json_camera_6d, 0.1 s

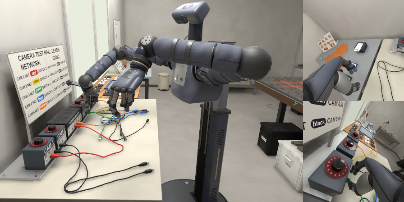R -387 38 1366, -11 93 34, 7 -34 94, 25, tips 13 28 124, 24 68 125, 8 69 125, -10 41 58, -22 41 52. L -95 28 705, -7 93 35, 59 -24 77, 33, tips 15 -23 125, 23 -71 126, 6 -71 125, -10 -40 66, -22 -39 59. Base. Camera 544, 1 -95 -31
{"right": {"position": [-0.387, 0.038, 1.366], "rotation": [-0.991, -0.131, 0.031, 0.074, -0.338, 0.938], "gripper": 0.025, "thumb": [0.013, 0.028, 0.124], "index": [0.024, 0.068, 0.125], "middle": [0.008, 0.069, 0.125], "ring": [-0.010, 0.041, 0.058], "little": [-0.022, 0.041, 0.052]}, "left": {"position": [-0.095, 0.028, 0.705], "rotation": [-0.805, -0.262, 0.532, 0.589, -0.241, 0.772], "gripper": 0.033, "thumb": [0.015, -0.023, 0.125], "index": [0.023, -0.071, 0.126], "middle": [0.006, -0.071, 0.125], "ring": [-0.010, -0.040, 0.066], "little": [-0.022, -0.039, 0.059]}, "base": [0.000, 0.000, 0.000]}

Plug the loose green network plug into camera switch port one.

{"right": {"position": [-0.362, 0.015, 1.353], "rotation": [-0.994, -0.107, -0.016, 0.021, -0.336, 0.942], "gripper": 0.034, "thumb": [0.015, 0.022, 0.125], "index": [0.024, 0.071, 0.125], "middle": [0.007, 0.071, 0.125], "ring": [-0.010, 0.040, 0.062], "little": [-0.022, 0.040, 0.055]}, "left": {"position": [-0.095, 0.029, 0.705], "rotation": [-0.805, -0.262, 0.532, 0.589, -0.241, 0.772], "gripper": 0.033, "thumb": [0.015, -0.023, 0.125], "index": [0.023, -0.071, 0.126], "middle": [0.006, -0.071, 0.126], "ring": [-0.010, -0.040, 0.066], "little": [-0.021, -0.040, 0.059]}, "base": [0.000, 0.000, 0.000]}
